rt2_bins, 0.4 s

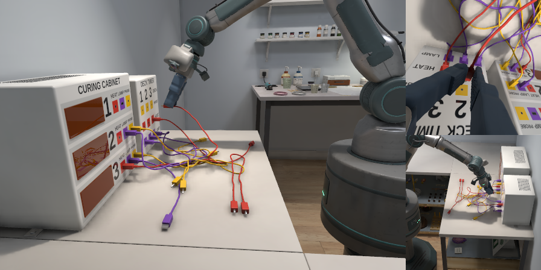R 657 212 166, 33 31 -89, -39 91 17, 12. Base. Camera 164 904 314, 45 -84 -30, -88 -47 -3

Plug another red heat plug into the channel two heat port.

0 151 138 94 129 128 130 254 128 128 128
